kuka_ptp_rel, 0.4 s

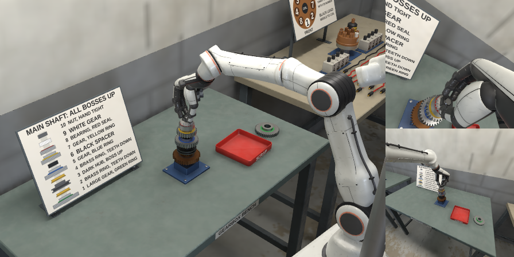R joints -5 20 82 -26 50 8, 758 50 246, -1 0 -100, 99 -16 -1, 22, tips 23 45 176, 34 87 177, 8 89 177, -14 58 85, -30 58 77. Torso joints 523. Base. Camera -439 1083 1202, 63 -56 -54, -66 -75 1

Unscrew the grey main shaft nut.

PTP_REL {A1 5.21, A2 1.59, A3 -2.15, A4 23.95, A5 1.46, A6 -41.05}
GRIP(5.4)
SET_thumb({thumb_x -2.2, thumb_y -2.6, thumb_z 1.9})
SET_index({index_x 0.0, index_y 1.4, index_z 0.7})
SET_middle({middle_x 0.0, middle_y 2.8, middle_z 0.7})
SET_ring({ring_x -0.9, ring_y 1.0, ring_z -3.1})
SET_little({little_x -0.6, little_y 1.2, little_z -3.3})
